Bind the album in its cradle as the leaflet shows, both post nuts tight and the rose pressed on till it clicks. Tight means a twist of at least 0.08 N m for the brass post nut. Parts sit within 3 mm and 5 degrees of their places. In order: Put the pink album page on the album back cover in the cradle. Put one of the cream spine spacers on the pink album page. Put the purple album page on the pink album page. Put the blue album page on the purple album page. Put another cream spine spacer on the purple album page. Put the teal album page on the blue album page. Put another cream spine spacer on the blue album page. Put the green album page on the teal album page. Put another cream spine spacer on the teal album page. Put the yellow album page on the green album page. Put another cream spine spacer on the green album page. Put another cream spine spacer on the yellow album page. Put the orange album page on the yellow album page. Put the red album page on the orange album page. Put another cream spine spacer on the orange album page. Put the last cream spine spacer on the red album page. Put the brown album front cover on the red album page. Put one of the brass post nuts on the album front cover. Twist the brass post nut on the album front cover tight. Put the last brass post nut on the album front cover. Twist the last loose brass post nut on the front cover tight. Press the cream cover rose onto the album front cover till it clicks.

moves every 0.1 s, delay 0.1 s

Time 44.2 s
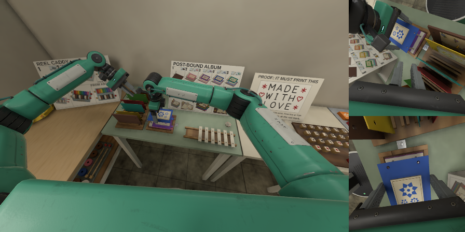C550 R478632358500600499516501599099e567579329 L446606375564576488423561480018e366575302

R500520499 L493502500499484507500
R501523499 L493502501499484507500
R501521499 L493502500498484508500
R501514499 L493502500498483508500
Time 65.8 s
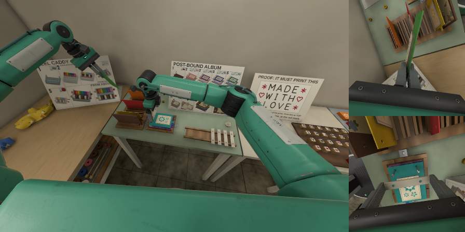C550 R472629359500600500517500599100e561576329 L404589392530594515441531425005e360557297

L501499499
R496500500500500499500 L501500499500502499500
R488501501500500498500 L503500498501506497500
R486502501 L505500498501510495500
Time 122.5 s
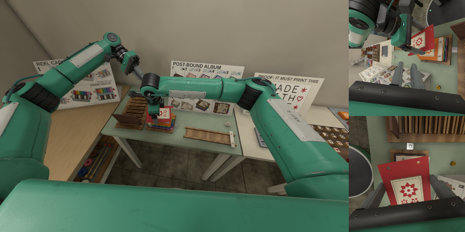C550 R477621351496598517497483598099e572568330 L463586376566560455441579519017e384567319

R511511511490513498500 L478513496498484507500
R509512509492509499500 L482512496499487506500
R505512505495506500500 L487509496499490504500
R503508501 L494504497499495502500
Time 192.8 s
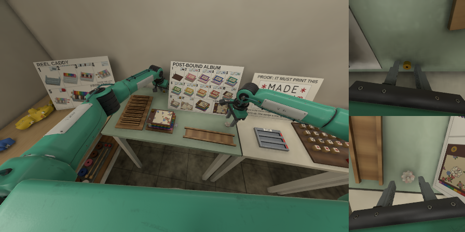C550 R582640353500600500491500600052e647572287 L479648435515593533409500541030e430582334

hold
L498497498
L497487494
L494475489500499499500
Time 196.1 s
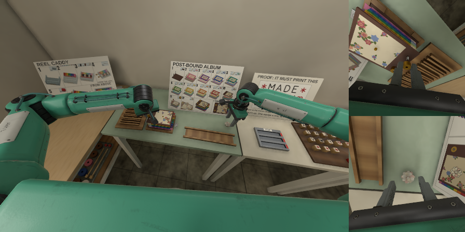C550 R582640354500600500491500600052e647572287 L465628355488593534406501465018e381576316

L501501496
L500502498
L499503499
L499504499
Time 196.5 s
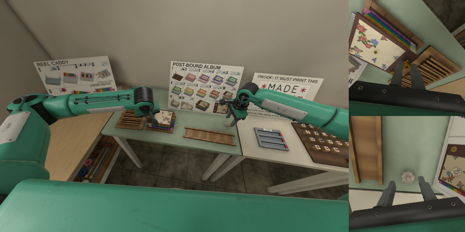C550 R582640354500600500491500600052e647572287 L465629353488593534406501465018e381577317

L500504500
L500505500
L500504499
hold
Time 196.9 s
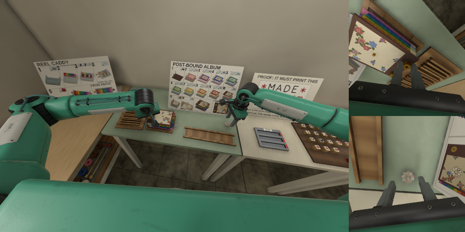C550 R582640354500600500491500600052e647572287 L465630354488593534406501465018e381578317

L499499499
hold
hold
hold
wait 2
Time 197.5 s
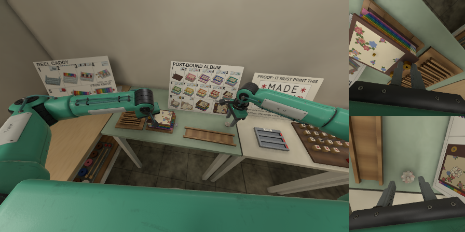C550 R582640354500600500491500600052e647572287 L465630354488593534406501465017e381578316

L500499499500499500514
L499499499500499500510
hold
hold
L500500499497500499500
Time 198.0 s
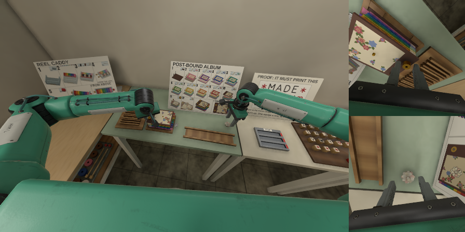C550 R582640354500600500491500600052e647572287 L465630354488593534406501465027e381578316

L500501499491500497500
L500501500487500496500
L500501499485500495500
L500500499485500494500
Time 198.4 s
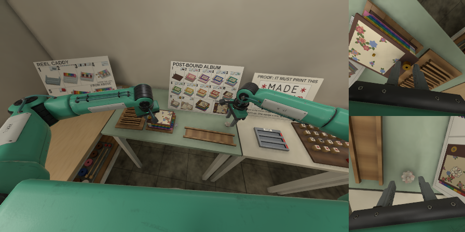C550 R582640354500600500491500600052e647572287 L465631354491596525407500464027e381578316

L500500499485500495500
L500500499488500496500
hold
hold
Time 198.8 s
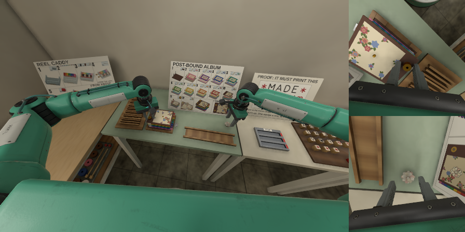C550 R582640354500600500491500600052e647572287 L466631354499600503407500464027e381579316

hold
L499499499500500500486
L499499499
hold
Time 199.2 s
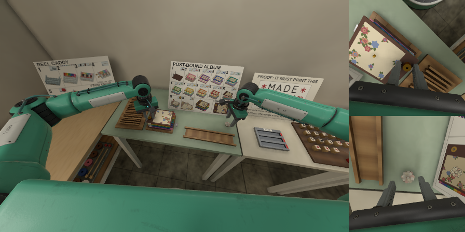C550 R582640354500600500491500600052e647572287 L466631353500600500407500464018e381579316

hold
L500499499500512500500
L500499499500533500500e501495502
L499499499500548500500
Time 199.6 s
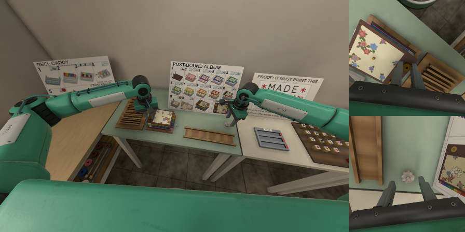C550 R582640354500600500491500600052e647572287 L466631353500600500402500478018e381579316

L499499499500553500500
L499499499501553500500e501493502
L500499499501553500500
L500499499500553501500
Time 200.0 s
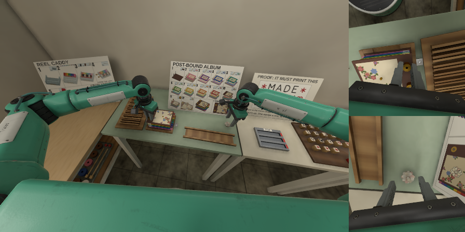C550 R582640354500600500491500600052e647572287 L465632353500600500411500546017e380576316

L500499499500553501500
L500499499500553500500e501494502
L500499499500553500500
L500499499500553500500
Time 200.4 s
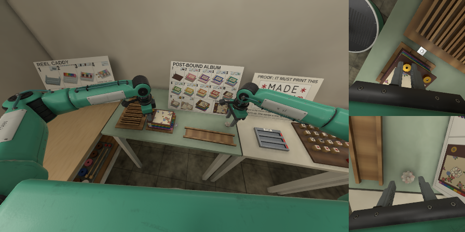C550 R582640354500600500491500600052e647572287 L466632353500600500482500598017e381574317

L499499499500553500500e502495502
L499499499500552500500
L499499499500553500500
L499499499500553500500e502495502
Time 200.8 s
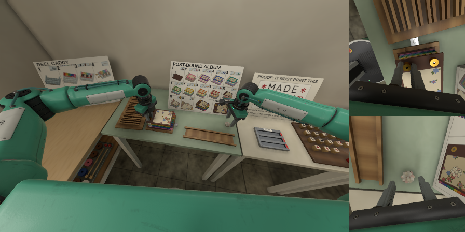C550 R582640354500600500491500600052e647572287 L465632353500600500559500581017e380571317

L500499499500553500500
L500499499501553500500
L500499499500553500500e501493502
L499499499500553501500
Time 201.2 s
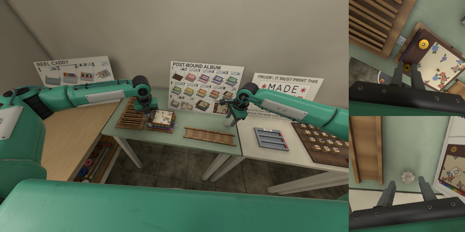C550 R582640354500600500491500600052e647572287 L466632353500600500599500513017e380570317

L499499499500553500500
L499499499500553500500
L499499499500553500500
L500499499500541500500
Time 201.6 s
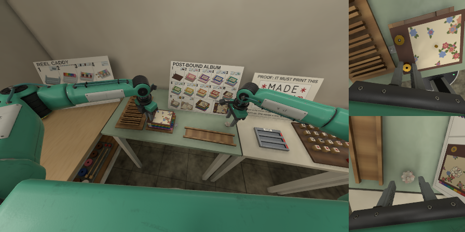C550 R582640354500600500491500600052e647572287 L465631353500600500578500437017e380567318

L500499499500519500500e502495502
hold
hold
hold
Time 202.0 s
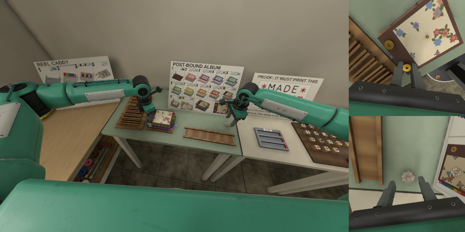C550 R582640354500600500491500600052e647572287 L466632353500600500558500418017e381566318

L499499499500500500515
L499499499500500500511
hold
hold
L500499499501488500500
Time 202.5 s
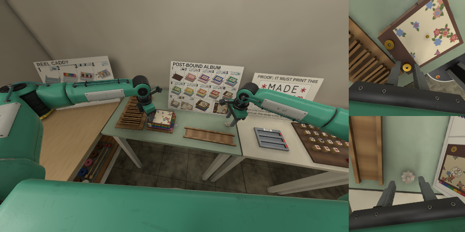C550 R582640354500600500491500600052e647572287 L465632353500600500558500418028e380566318

L500500499501466500500
L500500499500451500500
L500499500500447500500
L499499499500446500500e501505500
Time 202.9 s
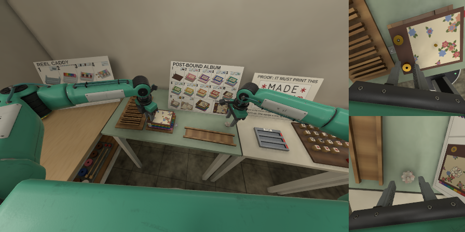C550 R582640354500600500491500600052e647572287 L466632353500600500587500451028e381568318

L499499499500446500500
L500499499500447500500
L500500499501447500500e502503501
L500499499501446500500
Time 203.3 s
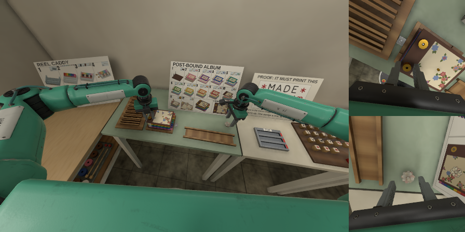C550 R582640354500600500491500600052e647572287 L466632353499600500595501530028e381570317

L500499499500446499500
L499499499500446499500
L499500499500446500500e500502500
L500499499500447500500
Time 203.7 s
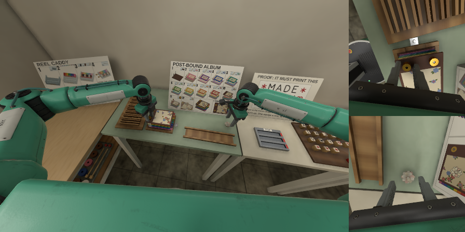C550 R582640354500600500491500600052e647572287 L465632353500600500542500591028e380572317

L500499499500447500500
L500499499500446500500
L499499499500446500500
L499500499500446500500e501505500
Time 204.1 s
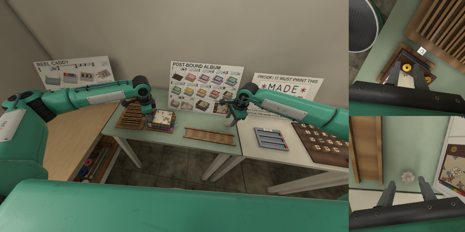C550 R582640354500600500491500600052e647572287 L466632353500600500472500596028e381574317

L500500499500446500500
L500499499500447500500
L500499499500447499500
L500499499501446499500e501505499
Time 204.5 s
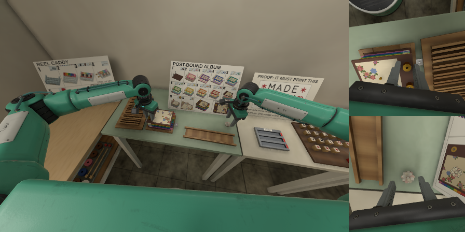C550 R582640354500600500491500600052e647572287 L465631353499600500407499536028e381576316

L499499499501446500500
L499500499500447500500
L500500499500446500500
L500499500500446500500e501505500
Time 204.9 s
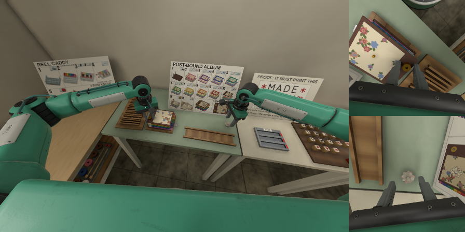C550 R582640354500600500491500600052e647572287 L465632353499600500410500456028e381579316

L500499499500447499500
L500498499501446499500
L500499499500446500500
L499500499500459500500e502505500
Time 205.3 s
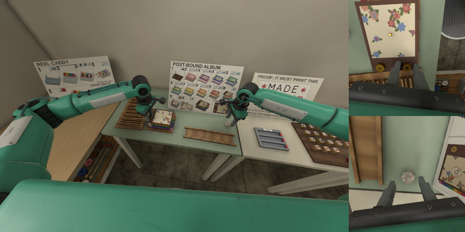C550 R582640354500600500491500600052e647572287 L466631353500600500462500408028e381582315

L499500499500481500500
hold
hold
L500499499500500500485
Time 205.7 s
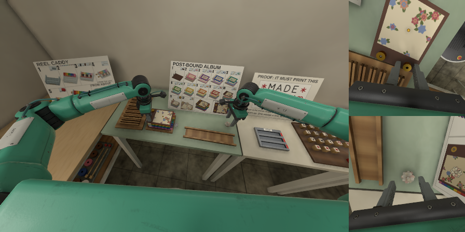C550 R582640354500600500491500600052e647572287 L465631353500600500509500400028e382583315

hold
hold
hold
L500499499501512500500
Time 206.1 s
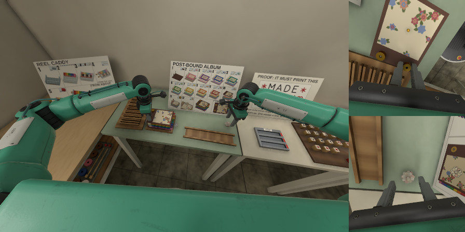C550 R582640354500600500491500600052e647572287 L465631353499600500509500400018e382583315

L500499499501534500500
L500499499500550500500
L500499499500554500500e499491502
L500499499500554500500
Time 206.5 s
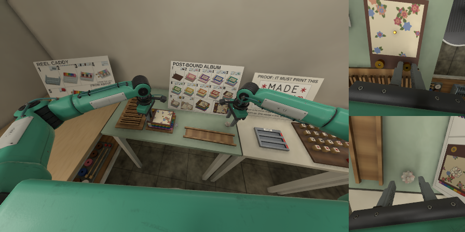C550 R582640354500600500491500600052e647572287 L466631353500600500465500406018e382582315

L500499499500554500500
L500499499500554500500
L500499499500554501500e501492503
L500499499500554501500
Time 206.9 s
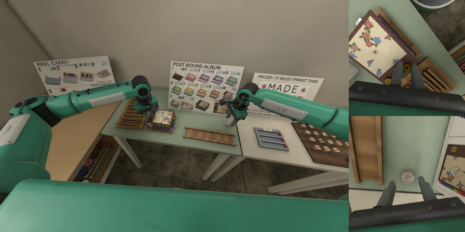C550 R582640354500600500491500600052e647572287 L466632353500600500407500462018e381579316

L500499499500554500500
L499499499500554500500
L499499499500554500500e501493502
L499499499500554501500
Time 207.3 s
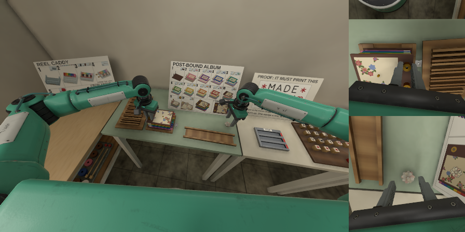C550 R582640354500600500491500600052e647572287 L466632353500600500410500543018e381576316

L499499499500554501500
L500499499500554500500
L500499499500554500500e501494502
L499499499500554500500
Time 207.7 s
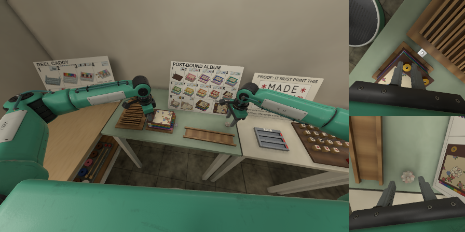C550 R582640354500600500491500600052e647572287 L466632353500600500470500595018e381574317

L499499499500554500500
L499499499500554501500e500492502
L499499499500554501500
L500499499500555500500
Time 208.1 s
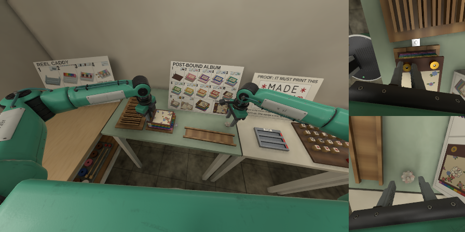C550 R582640354500600500491500600052e647572287 L466632353500600500550500587018e380571317

L500499499500554500500
L500499499500554500500
L499499499500554500500e500494501
L499499499500554500500
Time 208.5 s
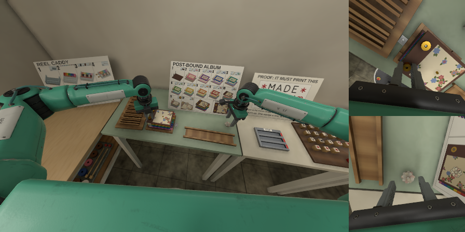C550 R582640354500600500491500600052e647572287 L466632353499600500595501531018e381570317

L500499499500554500500
L500499499500554500500
L500499499500555500500e502494502
L499499499500542500500
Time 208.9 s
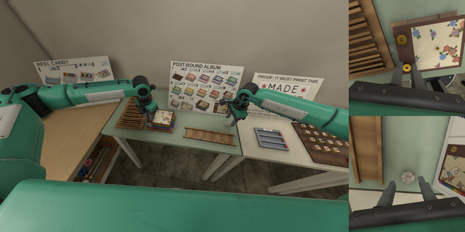C550 R582640354500600500491500600052e647572287 L466632353500600500582500443018e381568318

L499499499500520500500
hold
hold
L500499499500500500515
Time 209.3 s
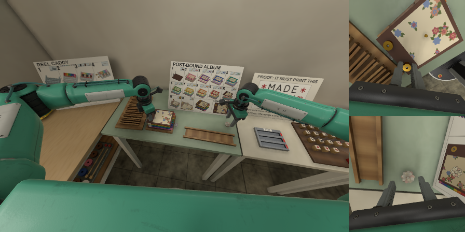C550 R582640354500600500491500600052e647572287 L465632353500600500554500416018e380566318

L500499499500500500510
hold
hold
L499499499500496500500
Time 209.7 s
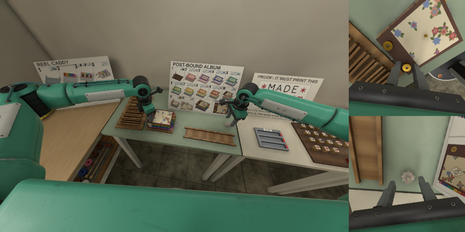C550 R582640354500600500491500600052e647572287 L466632353500600500554500416028e381566318

L499499499500477500500
L500500499500456500500
L500500499501447500500
L499499499501446500500e502501501
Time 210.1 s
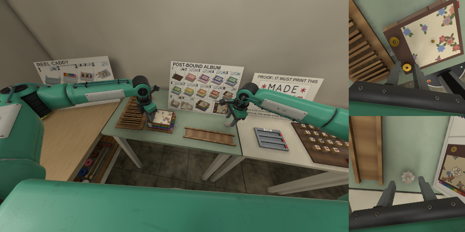C550 R582640354500600500491500600052e647572287 L466632353500600500579500439028e381568318

L499499499500446500500
L500499499500446500500
L500499499500446500500
L500499499500446500500
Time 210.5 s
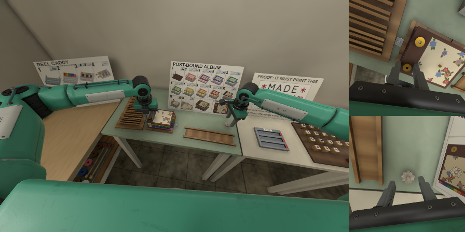C550 R582640354500600500491500600052e647572287 L465632353500600500600500507028e380569318

L499500499500446500500e501504500
L500499500501446500500
L500499499501446500500
L500500499500446499500
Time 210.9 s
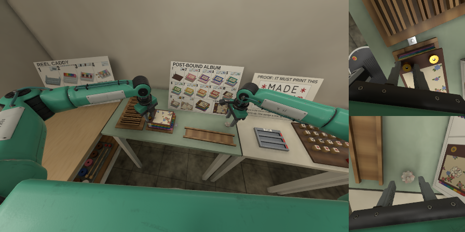C550 R582640354500600500491500600052e647572287 L466632353499600500554500584028e381571317

L499499499500446499500e501504500
L499499499500446500500
L500499499500446500500
L500500499500446500500
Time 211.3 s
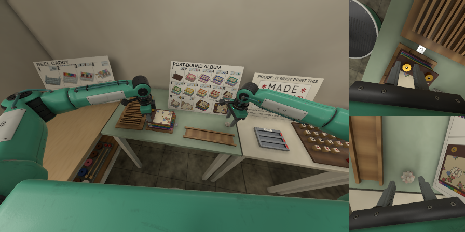C550 R582640354500600500491500600052e647572287 L466632353500600500474500597028e381573317

L499500499500446500500e501504500
L500499499500446499500
L500498499500446499500
L499499499500446500500
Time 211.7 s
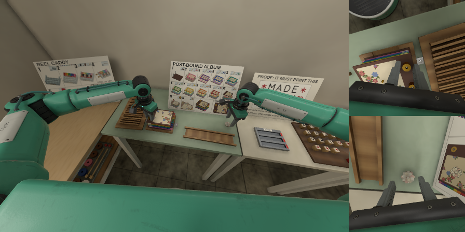C550 R582640354500600500491500600052e647572287 L466632353500600500411500546028e381576316

L499500499500446500500e502505500
L500500499500446500500
L500499499500446500500
L500499499501446500500
